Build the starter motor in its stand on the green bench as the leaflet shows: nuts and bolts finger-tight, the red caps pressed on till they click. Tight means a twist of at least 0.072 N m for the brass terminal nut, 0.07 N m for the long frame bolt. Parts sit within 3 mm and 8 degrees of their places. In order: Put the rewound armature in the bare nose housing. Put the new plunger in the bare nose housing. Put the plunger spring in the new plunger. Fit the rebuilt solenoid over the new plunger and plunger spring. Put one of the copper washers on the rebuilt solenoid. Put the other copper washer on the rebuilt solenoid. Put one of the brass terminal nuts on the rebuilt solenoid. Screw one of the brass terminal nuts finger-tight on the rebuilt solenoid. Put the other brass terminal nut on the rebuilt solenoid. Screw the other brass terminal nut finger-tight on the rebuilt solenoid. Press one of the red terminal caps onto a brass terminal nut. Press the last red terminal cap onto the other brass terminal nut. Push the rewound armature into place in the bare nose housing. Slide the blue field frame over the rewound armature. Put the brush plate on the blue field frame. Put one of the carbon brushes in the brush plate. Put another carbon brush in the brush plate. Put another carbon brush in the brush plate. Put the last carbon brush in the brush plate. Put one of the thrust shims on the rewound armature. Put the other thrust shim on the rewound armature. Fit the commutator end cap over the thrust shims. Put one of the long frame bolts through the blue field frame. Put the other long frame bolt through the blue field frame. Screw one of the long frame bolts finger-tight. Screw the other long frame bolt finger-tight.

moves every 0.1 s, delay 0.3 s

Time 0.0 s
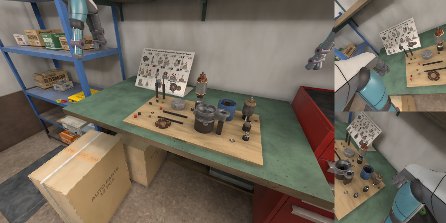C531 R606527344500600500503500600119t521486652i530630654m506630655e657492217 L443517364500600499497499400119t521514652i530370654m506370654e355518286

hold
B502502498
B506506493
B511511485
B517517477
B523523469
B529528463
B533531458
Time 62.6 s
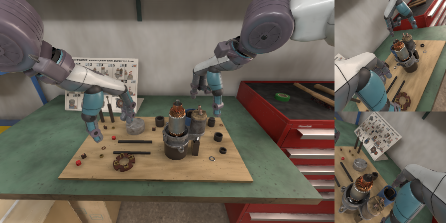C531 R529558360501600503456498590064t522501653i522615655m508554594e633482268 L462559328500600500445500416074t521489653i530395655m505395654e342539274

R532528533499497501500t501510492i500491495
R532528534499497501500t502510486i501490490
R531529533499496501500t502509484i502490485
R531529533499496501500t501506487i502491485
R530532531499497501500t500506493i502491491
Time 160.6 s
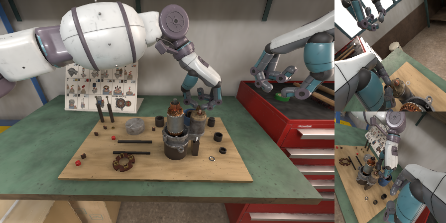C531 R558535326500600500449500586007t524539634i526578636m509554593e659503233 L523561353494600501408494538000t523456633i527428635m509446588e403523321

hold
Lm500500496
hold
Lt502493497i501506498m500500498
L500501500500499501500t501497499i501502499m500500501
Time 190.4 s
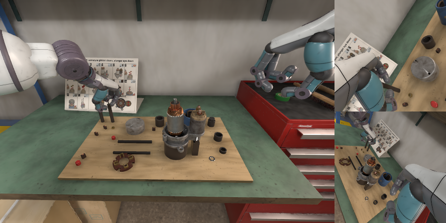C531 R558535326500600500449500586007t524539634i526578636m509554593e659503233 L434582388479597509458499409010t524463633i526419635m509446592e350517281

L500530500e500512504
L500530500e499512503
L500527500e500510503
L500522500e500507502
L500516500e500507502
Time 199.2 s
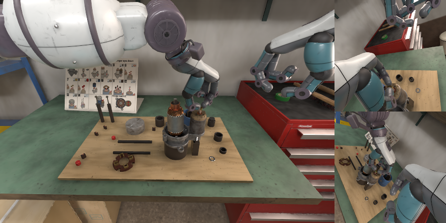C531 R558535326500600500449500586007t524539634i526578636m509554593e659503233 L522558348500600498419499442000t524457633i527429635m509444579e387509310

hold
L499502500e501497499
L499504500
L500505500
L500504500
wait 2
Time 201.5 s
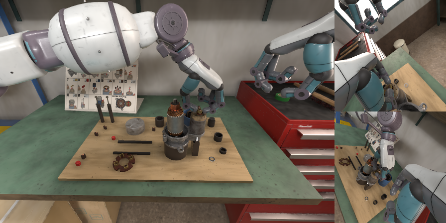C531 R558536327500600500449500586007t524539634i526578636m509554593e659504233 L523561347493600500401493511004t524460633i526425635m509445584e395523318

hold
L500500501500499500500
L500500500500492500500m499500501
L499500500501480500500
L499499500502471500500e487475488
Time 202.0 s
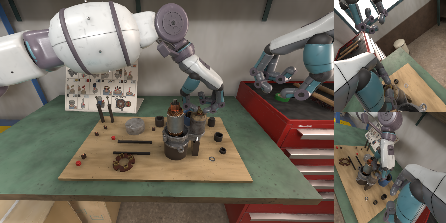C531 R558536327500600500449500586007t524539634i526578636m509554593e659504233 L523561347493600500401493511004t524460633i526425636m509446592e396522318

L498499500503467500500
L499499499503466500500
L499499499503465499500
L499499500503472499500e499475491
hold
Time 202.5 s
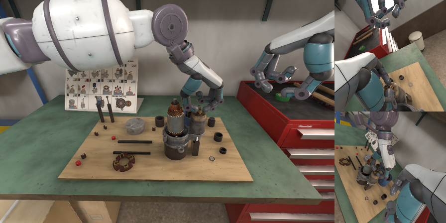C531 R559535327500600500449500586007t524539634i526578636m509554593e659504233 L522560348492600499405492470004t524460633i526425635m508446593e391511313

L500500500501496500500
hold
hold
hold
L500500500500502500500t500496500i501504500
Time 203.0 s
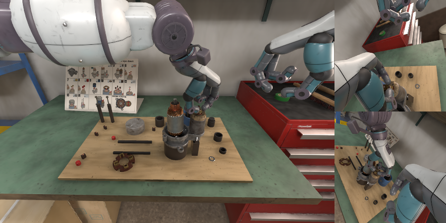C531 R558535327500600500449500586007t524539634i526578636m509554593e659504233 L522560348493600499419494441004t524460633i526425635m508446593e391505311

L500500500500505500500t500495500i501505500
L500500500499518500500i501505500
L500501500497532500500t500496500i500500499
L500502501496541500500t500499499i500502498e506533513
L501503501496544500500t501497497i501506497m501500497
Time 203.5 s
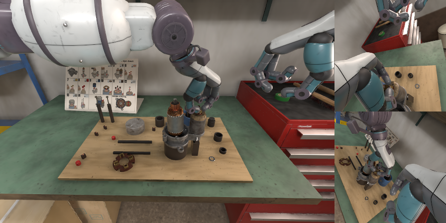C531 R558535327500600500449500586007t524539634i526578636m509554593e659503233 L522560348493600500416494446000t524456633i527428636m508446593e390508311

L502502501497545500500t501494496i502510496m501501496
L503502500496545501500e531529520
L502502500496545501500m500500496
L502502499496544501500m500500496e540517517
L501502499497530501500m500500496
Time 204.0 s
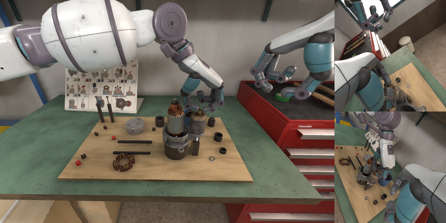C531 R558535326500600500449500586007t524539634i526578636m509554593e659504233 L523560347493600500401494516000t524457633i528428635m509446590e398524319

L501502500499513501500m500500496
hold
Lt502492496i500506497m500500496
Lt502493497i500505498
L500502500500499501500t501497499i500502499m500500501
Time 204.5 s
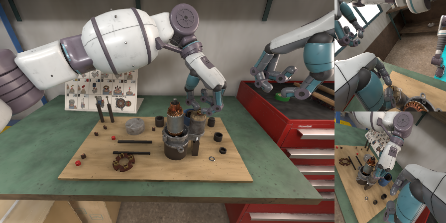C531 R558535327500600500449500586007t524539634i526578636m509554593e659503233 L523560347494600500422495562000t523457633i528429635m509446584e409529324

L500502500500496500500t500501500i501500500
L499502501501483500500i501499500
L498502501502468500500t500501500e469490488
L497500501503458500500t500502500i500498500
L497499500503455499500t500503500i499498500e463473480
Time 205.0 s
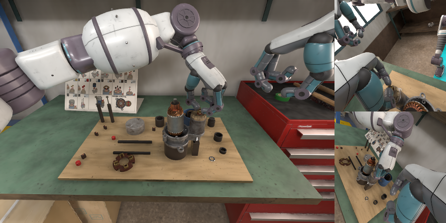C531 R558535327500600500449500586007t524539634i526578636m509554593e659504233 L523560347493600500419494559000t523458633i528429635m509446583e407528323

L498498500504455499500t500502500
L498499500504456499500t501500500i500499500
L499499500504457499500t500499500e486464483
L499499500504458498500
L500499499503468498500e498471489
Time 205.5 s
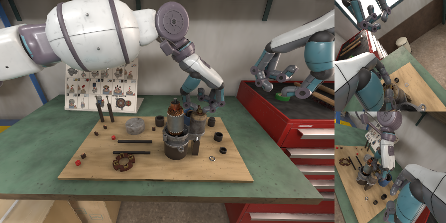C531 R559535326500600500449500586007t524539634i526578636m509554593e660503233 L523560347491600499401491489004t523460633i527426635m509446583e393514314

L500500499502484499500i499499500m500500504
Lt501500500m500500507
Lm500500507
Lm500499506
Lt500496500i500504500
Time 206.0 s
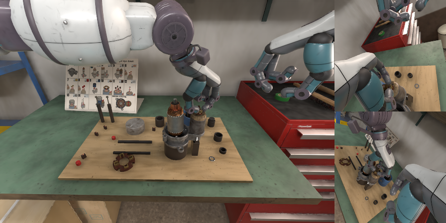C531 R558535327500600500449500586007t524539634i526578636m509554593e659504233 L522560348493600499419494442003t523459633i527425635m509446585e391504310

L500500500500502500500t500495500i500505500
L500500500499513500500i500505500
L500501500498528500500t500497500i500501500
L500502501497538500500t501500500i500502499e503532512
L501502501497542500500t501497498i501505497m500500497
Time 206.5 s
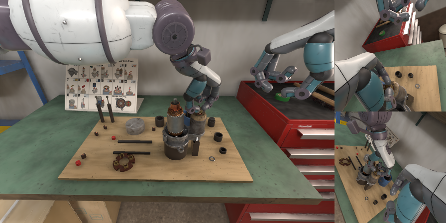C531 R558535327500600500449500586007t524539634i526578636m509554593e659503233 L522560348493600500417494444000t524456633i527428636m509446593e391505311

L502502500496544500500t501494497i502508496m500501496
L502502499496545500500t501493496i502509496e526533519
L502502499496545501500m500500496
L503502499496546501500m500500496e541521519
L502502499496537501500t501492496m500500496
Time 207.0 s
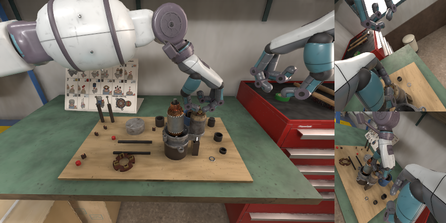C531 R558535327500600500449500586007t524539634i526578636m509554593e659504233 L523560347493600500401493509000t524456633i527428635m509446590e397522318

L502502499498520501500m500500496
hold
Lm500500496
hold
L500502500500499501500t500496498i500504498m500500499
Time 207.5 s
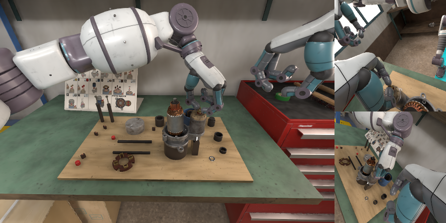C531 R558535326500600500449500586007t524539634i526578636m509554593e659503232 L523560347494600500422495562000t524457633i528429635m509446584e409528323

L500502500500497501500t501500500i500501500m500500502
L499501500501488501500t500501500i500499500e489495496
L499501500502474500500e476487490
L498501500502462500500t500501500i500498500
L497499500503456499500t500502500i500498500e464474481
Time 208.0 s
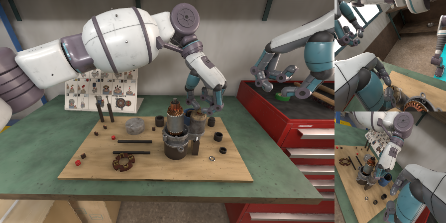C531 R558535326500600500449500586007t524539634i526578636m509554593e659504233 L523560347493600500420494560000t524457633i527429635m509446582e408527323

L497500500504454499500i500498500
L498498500504455499500
L499498500504456499500t500499500i500499500e482463481
L499499500504457499500t500499500
L499498499504463498500e497465486
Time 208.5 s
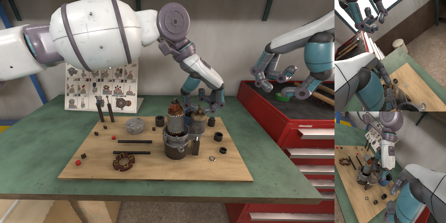C531 R559535326500600500449500586007t524539634i526578636m509554593e660503233 L523560347492600499400492496003t524459633i527426635m509446583e393514315

L499499499503478498500m500500505
Li499499500m500500507
L500501501500498500500t500501501m500500507
L500500501m500499505
hold
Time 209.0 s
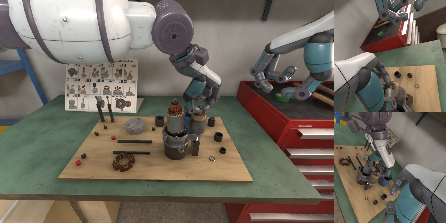C531 R558535327500600500449500586007t524539634i526578636m509554593e659504233 L522560348493600500419494442002t524458633i527425635m509446586e391502310

hold
Lm499500501
L500500499
Lm500500501
hold
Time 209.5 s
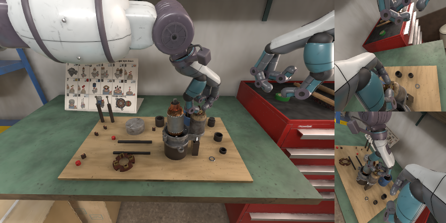C531 R558535327500600500449500586007t524539634i526578636m509554593e659503233 L522560348493600499419494441004t524459634i526424636m509445592e391502309

hold
L500500500500502500500t500497500i500503500
L500500500500505500500t500495500i500505500
L500500500499518500500t500495500
L501500500498531501500t500496500i500502500
L500502501497539501500t500497499i500500499e505531513
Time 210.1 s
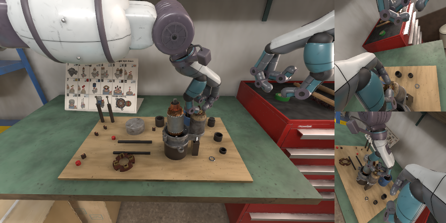C531 R558535327500600500449500586007t524539634i526578636m509554593e659503233 L522560347493600500418494443002t524458634i527425636m509445593e391503310

L501502501496541500500t501499498i501504498m500500499
L502502501496542500500t501496497i501507497m500500496
L503502500496544500500t501493496i502510496e528532520
L502502499496545501500m500500496
L502502499496545501500m500500496e541520519
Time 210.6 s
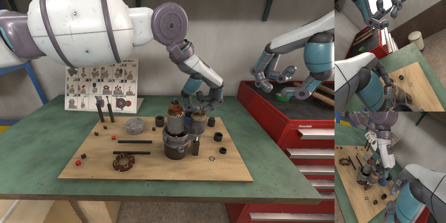C531 R558535326500600500449500586007t524539634i526578636m509554593e659503233 L522560347493600500400493497000t524455633i527427636m509445592e394518316

L502502499496534501500m500500496
Lm500500496
L501502499499504501500
Lm500500496
Lt502492496i501507497
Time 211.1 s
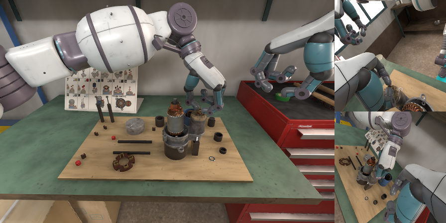C531 R558535326500600500449500586007t524539634i526578636m509554593e659503233 L523560347494600500421495561000t524456634i527429636m509445585e409527323

L501502500500499501500t501496498i500503498m500500499
L500502500500497501500t500501500i500499500m500500502
L500502500501485500500
L499501500502471500500t500501500m500500502e472489489
L497500500503460500500t500501500i500498500
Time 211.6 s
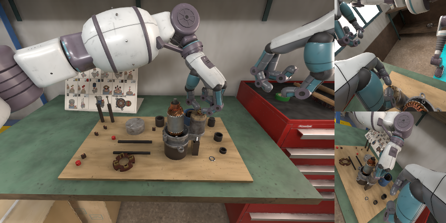C531 R558535326500600500449500586007t524539634i526578636m509554593e659503233 L523560347493600500421495562000t524456633i527429635m509445582e409527323

L497499500504455500500t500502500i500497500e464472480
L498500500504455499500t500502500
L499499500504456498500e476463479
L499499500504457498500
L498498500504457499500i499499500m500500502
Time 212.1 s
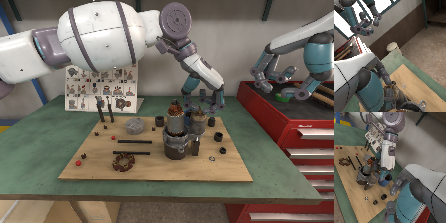C531 R559535326500600500449500586007t524539634i526578636m509554593e660504233 L523560347491600499401491508003t523459633i527426635m509445584e395516316

L499499499503465499500m500500505e499467487
L500499499502481499500t501500500m500500507
Lm500500506
L500500501501499500500
hold
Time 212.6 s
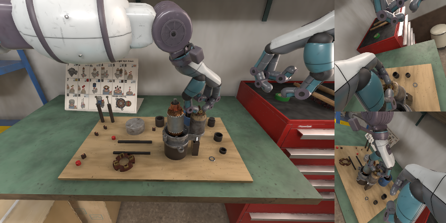C531 R558535327500600500449500586007t524539634i526578636m509554593e659504233 L522560347493600499418493443004t523460633i527424636m509445587e391500309

Lm500500501
L500500499500501500500t500497500i500503500
L500500499500502500500t500495500i501505500
L500501500499510500500i501505500
L501501501498523500500t500496500i500501500
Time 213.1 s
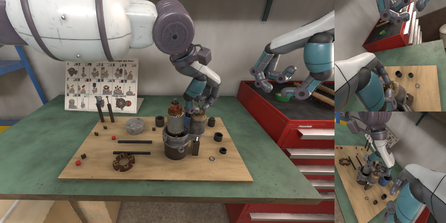C531 R558535326500600500449500586007t524539634i526578636m509554593e659503233 L522560347493600499419494441004t524459633i526424636m509446592e391500309

L500502501497534500500t500501500e499531511
L500501501497540500500t500499499i500504498m500500499
L501501500497542500500t500496497i501507496m500500496
L502501500496544500500t501497498i501505497e521534519
L502502500496545501500t501496498i501505498m500500496
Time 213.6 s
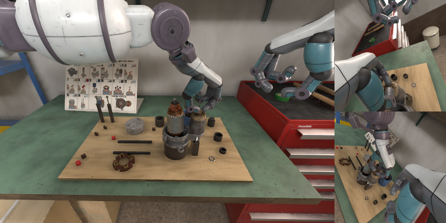C531 R558535326500600500449500586007t524539634i526578636m509554593e659503233 L522560347493600500404493473000t524455633i527427636m509446593e392511313

L503501499496545501500t501495498i501506498m500500496
Re500502500 L503502499496542501500m500500496e539519517
L502502499497527501500t501494497i501506497m500500496
hold
Lt502492496i501506497m500500497
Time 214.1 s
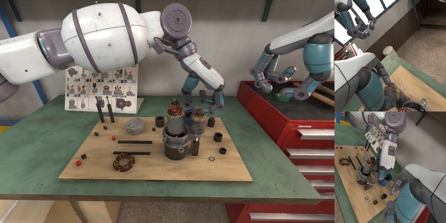C531 R558536327500600500449500586007t524539634i526578636m509554593e659504233 L523560347493600500413494548000t524456633i527428635m509445586e406526322

hold
Lt501494498i501505498
L500501500500498500500t500498499i500502499m500500501
L500501500501493500500t500501500i500499500
L499501500502480501500
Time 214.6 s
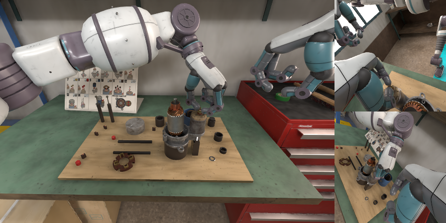C531 R558535326500600500449500586007t524539634i526578636m509554593e659503233 L523560347493600500422495562000t524457633i527429635m509445582e409526323

L498500500502466501500t500501500i500498500e469483486
L497500500503458500500t500502500i500498500
L497499500504455499500t500503500e465471479
L498499500504456498500t500501500i499499500
L498498500504457498500e479463479
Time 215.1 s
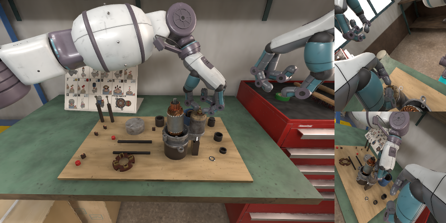C531 R559535326500600500449500586007t524539634i526578636m509554593e659503232 L523560347491600499406492533001t523458633i527427635m509445583e399520319

L499499500504459499500
L499499499504460499500i500499500e498458483
L499499500503470499500
L499498500502484499500i500500499
Li500499500m500500505
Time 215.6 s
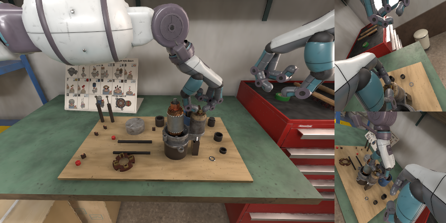C531 R559535326500600500449500586007t524539634i526578636m509554593e659503233 L522560347492600499409492460003t523459633i527426635m509445583e391502310

Lt501500500m500500507
Lm500500507
Lm500500505
L501500500t500498500i500502500m500500503
L501500500500502500500t500495500i500505500
